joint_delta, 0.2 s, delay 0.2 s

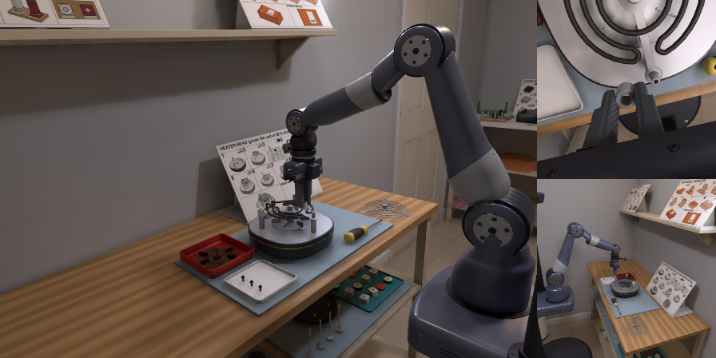R joints -5 32 82 0 66 6, 525 40 174, 1 0 -100, -2 -100 0, 19. Torso joints 539. Base. Camera -108 803 571, 67 -67 -31, -72 -69 -5

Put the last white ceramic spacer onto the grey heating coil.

R540479502498520462481 B500500500
